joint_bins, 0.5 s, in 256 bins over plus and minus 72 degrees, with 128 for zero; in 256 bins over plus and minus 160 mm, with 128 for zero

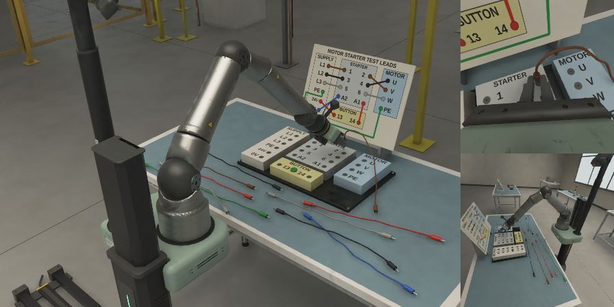R joints -15 47 -22 98 -6 -6 27, 733 -44 937, 68 -18 -71, -26 -97 0, 12. Torso joints 565. Base. Camera -710 -1002 1888, 60 63 -49, 70 -71 -7

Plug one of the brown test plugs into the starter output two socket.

127 129 127 130 129 124 128 0 128 128 128 128
